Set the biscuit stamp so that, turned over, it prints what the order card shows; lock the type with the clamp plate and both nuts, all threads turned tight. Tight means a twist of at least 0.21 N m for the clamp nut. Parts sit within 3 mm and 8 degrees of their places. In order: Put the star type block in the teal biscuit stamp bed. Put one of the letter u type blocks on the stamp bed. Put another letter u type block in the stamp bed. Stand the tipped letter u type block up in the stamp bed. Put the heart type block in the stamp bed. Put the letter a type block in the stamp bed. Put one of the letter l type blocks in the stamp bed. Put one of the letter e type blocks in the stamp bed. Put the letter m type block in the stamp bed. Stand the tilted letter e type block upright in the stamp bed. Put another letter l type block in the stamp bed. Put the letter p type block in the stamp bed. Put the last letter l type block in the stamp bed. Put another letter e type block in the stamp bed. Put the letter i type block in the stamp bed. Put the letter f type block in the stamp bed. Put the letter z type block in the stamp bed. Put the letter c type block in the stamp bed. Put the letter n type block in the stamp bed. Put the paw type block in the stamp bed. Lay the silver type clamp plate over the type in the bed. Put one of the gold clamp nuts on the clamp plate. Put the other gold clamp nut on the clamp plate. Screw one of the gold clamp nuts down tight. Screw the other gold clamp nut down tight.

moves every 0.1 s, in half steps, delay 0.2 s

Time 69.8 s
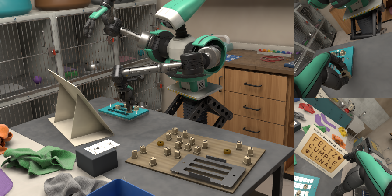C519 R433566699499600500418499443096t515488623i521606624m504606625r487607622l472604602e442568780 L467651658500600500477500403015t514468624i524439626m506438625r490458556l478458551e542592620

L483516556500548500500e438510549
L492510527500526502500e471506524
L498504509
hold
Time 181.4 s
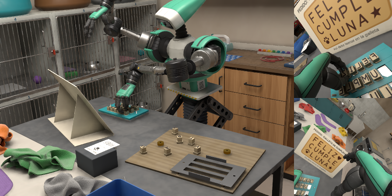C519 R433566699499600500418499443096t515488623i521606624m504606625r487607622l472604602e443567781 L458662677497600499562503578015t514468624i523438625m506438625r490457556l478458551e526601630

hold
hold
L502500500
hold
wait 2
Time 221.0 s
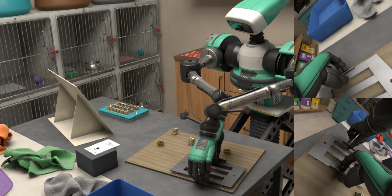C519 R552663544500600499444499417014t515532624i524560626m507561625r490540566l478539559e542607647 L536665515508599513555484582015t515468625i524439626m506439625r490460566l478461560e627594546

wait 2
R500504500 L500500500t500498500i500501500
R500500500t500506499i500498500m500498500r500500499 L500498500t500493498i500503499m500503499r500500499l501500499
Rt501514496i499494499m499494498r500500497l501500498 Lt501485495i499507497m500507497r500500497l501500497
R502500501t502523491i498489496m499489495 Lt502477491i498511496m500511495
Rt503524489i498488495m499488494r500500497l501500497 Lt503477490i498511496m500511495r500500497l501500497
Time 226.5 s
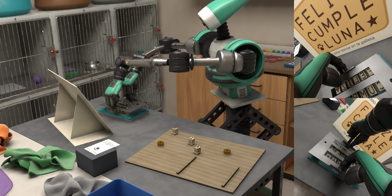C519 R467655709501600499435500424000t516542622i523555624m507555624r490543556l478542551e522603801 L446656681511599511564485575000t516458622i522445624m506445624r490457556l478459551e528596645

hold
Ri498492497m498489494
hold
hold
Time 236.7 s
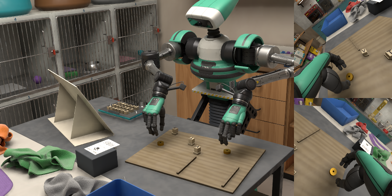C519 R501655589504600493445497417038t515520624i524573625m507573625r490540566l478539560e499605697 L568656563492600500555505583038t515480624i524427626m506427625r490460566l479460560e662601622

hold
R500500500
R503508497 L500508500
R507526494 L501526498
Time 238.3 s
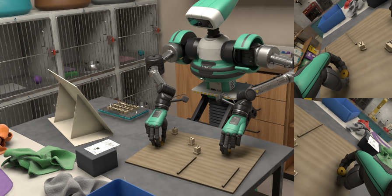C519 R502666587503600493445496417022t515529623i523567625m507566625r490540565l479539558e501609695 L569667562492600501555504583021t515470624i523435625m506434625r490460565l479460559e660603621

R500494500t500509498i499494499m500497499 L500492500l501499498
R500482500r500500497l500500498 L500482500r500500497l501499498
R500466500r500500497l500500498 L500466500r500500497l500500498
R500452500l500500498 L500454502
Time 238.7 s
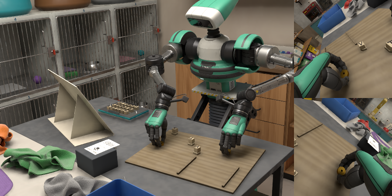C519 R502666587503600493445496417020t515530624i524566625m506565624r490540561l479540554e501609696 L569666562492600501555504583019t515469624i524436625m506435625r490460561l479459555e661603621

R497440513r500501497l500501498 L491440506r500499497l500500498
R492428533 L477430514
R484434566500498500500 L450436529
R477460603t501512497i499493498m500496499r500501499l500501499 L421460545500500500500m500509497r499499499l500499499e459488476
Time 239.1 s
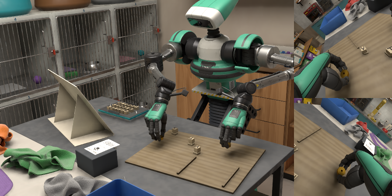C519 R502656589503600492445495417020t515530624i524566625m506565625r490541558l479540552e496603698 L568656563492600501555504583019t515469624i524436625m506435625r490460558l479459553e661601621

R470490632500496498500t501513496m500495498 L396482560500498500500
R467508645t502515495i499492497m500494498r499501499e407510621 L378496571
R471520629r499501499l500501500 L372506574500498500500r500498499l500500499
R480530600504498499500t502515496i499490498m500493498 L381514568500496500500
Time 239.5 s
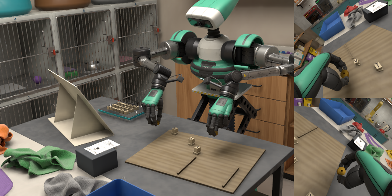C519 R497649610503600491446494416020t515531624i524566625m506565625r490542557l478541551e477601718 L551649572492600501555504584019t515470624i524437625m506435625r490459556l478458552e648600615

R489528561i499490498r500501499 L403520556e408502480
R497516528 L428526541
Rt501513496i498492497m500495498 L458522523
Rt501511497i499493498m500496499 L482512511
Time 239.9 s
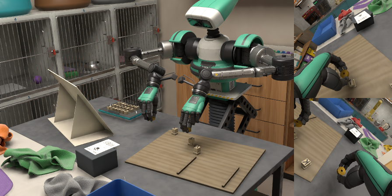C519 R494654627504600492447495415019t515531624i524565626m506564625r490543556l478542551e471603731 L529652585492600501553504585019t515470624i524437625m506435625r490457556l478458551e630600610

hold
Ri499493498
hold
hold
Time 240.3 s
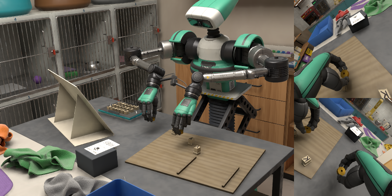C519 R494654627504600493447496415020t515530624i524565625m506565625r490543556l478542551e471603731 L525655587492600500553504585019t515470624i524437625m506435625r490457556l478458551e627601610

B499497501
B498492502
B496485504
R497498505 B494478505
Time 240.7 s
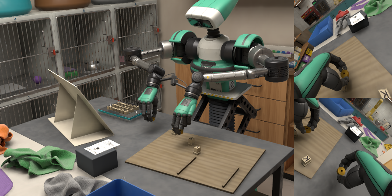C519 R494654628504600493447496415020t515530624i524566625m506565625r490543556l478542551e471603732 L525655587492600501553504585019t515470624i524437625m506435625r490457556l478458551e627601611

B492471507
B491465508
B490460510
B489456511
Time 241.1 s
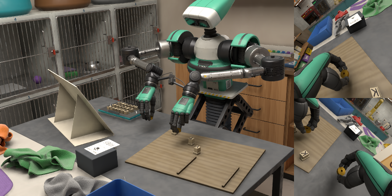C519 R490654634504600493448496414020t515530624i524566625m506565625r490543556l478542551e465603739 L522655595492600500552504586019t515470624i524437625m506435625r490457556l478458551e623601621

Lt502485496 B487452512
B486447513
B485443514
B485441515
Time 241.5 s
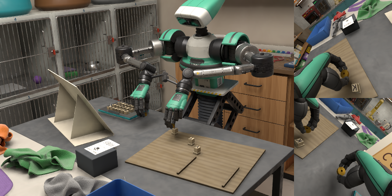C519 R482654647504600493451496413020t515530624i524566625m506565625r490543556l478542551e453603751 L515655608492600500549504587019t516470624i524437625m506435625r490457556l478458551e616601639

B484439515
L500500500 B484438515
B484437515
B484437515
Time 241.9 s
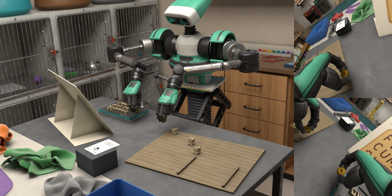C519 R472654663504600493455496411020t515530624i524566625m506565625r490543556l478542551e438603766 L507655626492600500545504589019t516470624i524437625m506435625r490457556l478458551e605601661

B484437515
B484439515
B485441514
B486444514
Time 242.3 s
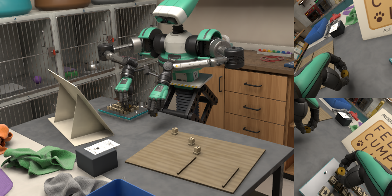C519 R460654680505600493459496409020t515530624i524566625m506565625r490543556l478542551e422603781 L496655644492600499542504591019t516470624i524437625m506435625r490457556l478458551e594601683

B487448513
B487453512
B488457510
B490462509
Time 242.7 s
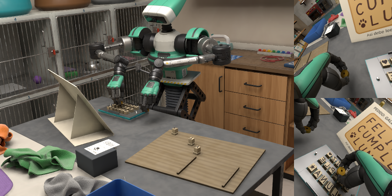C519 R449654694505600493462496408020t515530624i524565625m506565625r490543556l478542551e408603794 L487655660492600499538504592019t516470624i524437625m506435625r490457556l478458551e583601702

B492467508
B493473507
B494479505
B496486503
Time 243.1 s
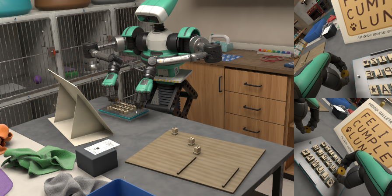C519 R442654703505600493464496407020t515530624i524565625m506565625r490543556l478542551e401603800 L481654669492600499536504593019t516470624i524437625m506435625r490457556l478458551e577601711

B498493501
hold
hold
hold
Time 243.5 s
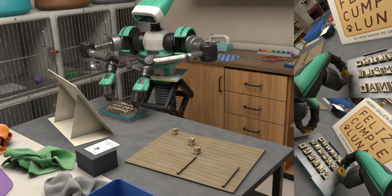C519 R439654707505600493465496406020t515530624i524565625m506565625r490543556l478542551e396603803 L477654674492600499535504594019t516470624i524437625m506435625r490457556l478458551e574601717

Rt502511497m500495498
hold
hold
hold
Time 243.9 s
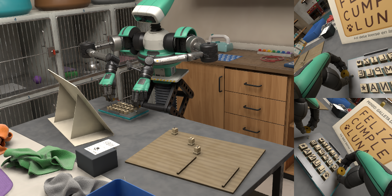C519 R439654707505600494465496406020t515530624i524566625m506565625r490543556l478542551e396603803 L478655673492600499535504594019t516470624i524437625m506435625r490457556l478458551e574601717

R500500500 L500500500
R490504502 L491504506503500497500
R481510507 L482510511505500495500
R483510506 L484510510
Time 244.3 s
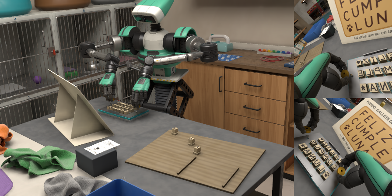C519 R439654707505600494465496406020t516530624i524566625m506564625r490543556l478542551e396604804 L478655674492600499535504594019t516470624i524437625m506435625r490457556l478458551e573601717

R493508504 L493508504
R502506500 L502508500t500485495i499507498
R502508500 L504508499
R502510500 L502508500
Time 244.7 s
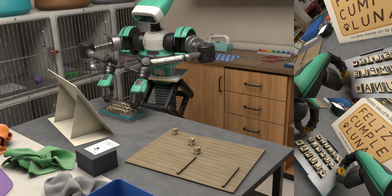C519 R436656708505600494465496406020t516530624i524566625m506564625r490543556l478542551e395604805 L475657675495600501535501594019t516470624i524437625m506435625r490457556l478458551e570602716

R500510502 L499508502
L499506502
hold
hold
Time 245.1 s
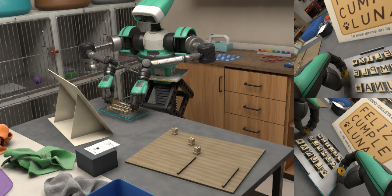C519 R437658707505600493465496406020t516530624i524565625m506564625r490543556l478542551e395605805 L475659675494600501535501594019t516470624i524437625m506435625r490457556l478458551e570603716

hold
hold
hold
Rt501513496i498491498m500495498
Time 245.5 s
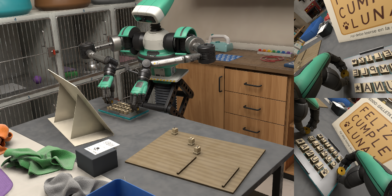C519 R437658707505600493465496406020t516530624i524566625m506564625r490543556l478542551e395605805 L475659675494600501535501594019t516470624i524437625m506435625r490457556l478458551e570603716

Rt501515495m500494497 L500500502
Rt501516495i498490497
Ri499490497
hold
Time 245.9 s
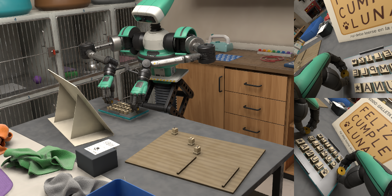C519 R437658708505600493465496406020t516531624i523566626m507564624r490543556l478542551e395605805 L475659675494600501535501594019t516470624i524437625m506435625r490457556l478458551e570603716

R498500500
R498502500t501520493i498488496m499492497 L500500502t501481493i498509497m499511495
R498508500500500502500t501521493 L500506502t502480493
R498510500t501518495i499489497m500493498 L500508502
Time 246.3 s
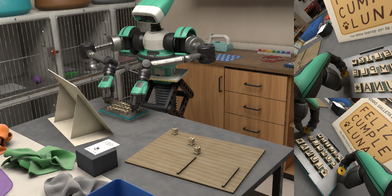C519 R436658708505600494465496406019t515531624i523565625m506564624r490543556l478542551e395605805 L475659675494600501535501594019t516469624i524437625m506435625r490457556l478458551e570603716

R500508500t501514496i499491498m500495499 L500508502i499510497
R500504500500516500500 L502504501498514500500
R502502500500542500500i498491497m500494498 L502502501497536503500
R502498500500568500500 L504500501497558505500
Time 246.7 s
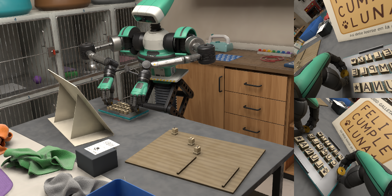C519 R436660708504600494462496408020t515531624i524566626m506565625r490543556l478542551e396606804 L475661675494600501538501593018t516469624i524437625m506435625r490457556l478458551e571603716

R502498500500584502500 L504498499499574504500e534496510
R502498500500594502500t502515496 L502498500499582502500
R502498500500596502500t503517494i499490497m500493497 L501498498499584502500
R502498500500596502500t503520493i499490497e574498434 L501498498500584502500
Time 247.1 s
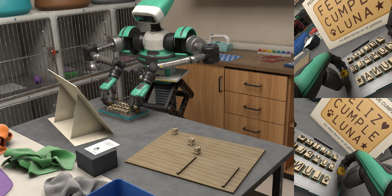C519 R436660707501600492420496440020t514530624i523565625m507564625r490543556l478542551e404607794 L476661675493600503575503566018t516468623i524436625m506434625r490457556l478458551e577603718

R502498500500594502500t504522492i499489496m499492496e579482436 L500496498500582502500t500482494m500512495
R500496498500576502500t502511497i499494498m499496498e566476450 L500496498500566502500t499491498i499505499m500506498
R500496498500544502500t500499500i499500500m500500501 L500496500500538502500t499500500i500499500m500500501
R498496499i499501500m501501500 Lt500501500m500499500
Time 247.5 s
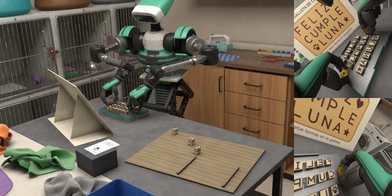C519 R437661707496600493400496493019t514530624i524565625m506564624r490543556l478542551e415607784 L476661675495600506597503522018t517469624i524436625m506435625r490457556l478458551e575605717

R498496499500500500500t501499500i500502500m501502500 Li500498500m500498500
R498500500500478500500t501499500i500503500m500502500 L500498500500480498500t500501500i500498500m500498500
R498502500500450500500t501498500i500503500m500503500 L500502500500450498500t500502500i500497500m500497500
R499502502500428498500t501494500i500505500m500505500r500499504l501498502 L500502502498428500500t499507500i500493500m500495500r500502504l500501503
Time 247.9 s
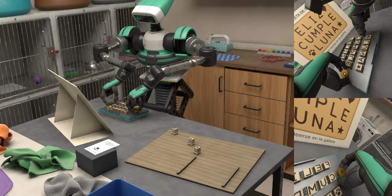C519 R436660707495600493400495500025t513527624i523567625m507566625r490543556l478542551e419605781 L476661675495600507599503516023t517471624i524434625m506432625r490457556l478458551e573606717

R499502504500420498500t501494500m500505500l500499503 L500502506498422500500r500501504
R499500504500418498500t501496500r500498507l501498506 L500500506500420500500i499497500m501498500r500502507l501502506e509502504
R499500502500418500500t501499500l500499504 L499500504500416500500r500500504e494522500
R498500500500408498500r500500504 L500498500500404500500r500500503l500500503
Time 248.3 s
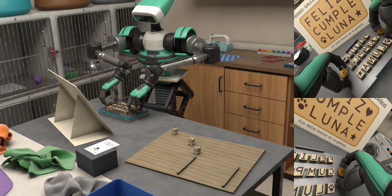C519 R436661707499600492414495450035t515521624i523571625m507571625r490541560l478541554e407602790 L476662676493600503578503562035t516477624i524428625m506428625r490458560l478460554e577604718

R498500500500394498500t500503500m499499500r500500504l500499503 L498498500500392500500t499499501i500502500m500502500r500501504l500500503
R496498501500388498500t500508500i500494500m500493500l501499503 L496496501498388500500t499493501i500507500m500507500
R499500502500390498500t500508500i501492500e468474552 L496500501498390500500t500498500i500503500m500503500
R498498499499418496500t500506499i500498500m500497499r500500499e484466527 L498500500500416498500t501491498i500505499m500505499r500500499l501500500
